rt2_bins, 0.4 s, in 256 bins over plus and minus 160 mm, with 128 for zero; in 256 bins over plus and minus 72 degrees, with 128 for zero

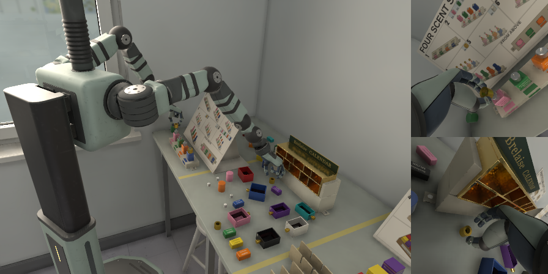R 534 -481 45, 0 -1 -100, 26 -96 1, 33, tips 12 17 104, 20 62 105, 5 62 105, -8 34 55. L 556 68 119, -1 0 -100, -86 50 0, 17, tips 13 -23 104, 20 -53 106, 5 -52 105, -8 -36 47. Base. Camera -420 -781 708, 74 50 -46, 57 -82 2

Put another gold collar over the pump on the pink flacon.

0 128 129 128 128 128 128 152 128 128 128 128 128 128 128 128 128 128 128 128 128 128 128 128 128 128 246 128 127 128 128 127 129 129 128 129 128 129 129 128 128 128
